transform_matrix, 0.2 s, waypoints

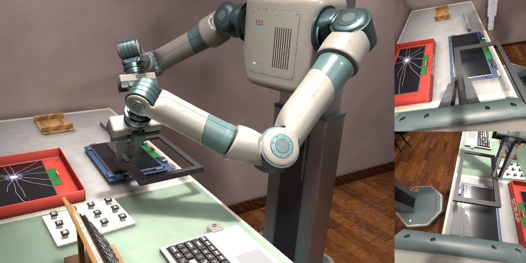R 445 -251 102, 10 53 -84, 98 -19 0, 0. L 621 -91 81, -12 -59 -80, -98 20 0, 22. Base. Camera 1153 837 531, -61 -71 -34, -76 64 3
right matrix: 0.164 0.981 0.105 0.445 0.826 -0.195 0.529 -0.251 0.539 0.000 -0.842 0.102; gripper: 0.000
left matrix: -0.157 -0.980 -0.124 0.621 -0.782 0.200 -0.590 -0.091 0.603 0.004 -0.798 0.081; gripper: 0.022
base: 0.000 0.000 0.000

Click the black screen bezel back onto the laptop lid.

right matrix: 0.162 0.981 0.110 0.444 0.821 -0.196 0.535 -0.251 0.547 0.003 -0.837 0.102
left matrix: -0.157 -0.980 -0.119 0.620 -0.781 0.197 -0.593 -0.163 0.605 -0.001 -0.796 0.079; gripper: 0.000
